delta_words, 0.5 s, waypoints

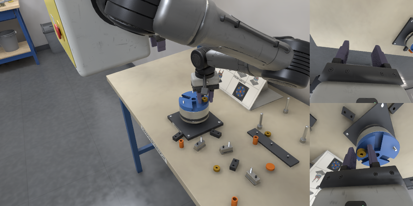R 130 562 799, 0 100 -1, -100 0 -2, 32. L -37 469 1132, 0 100 0, 41 0 -91, 60. Base. Camera 698, -7 58 82, 99 11 0

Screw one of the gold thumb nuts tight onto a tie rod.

R left 1 up 1 away 1 ccw 33 close 32 L near 1 B500500500
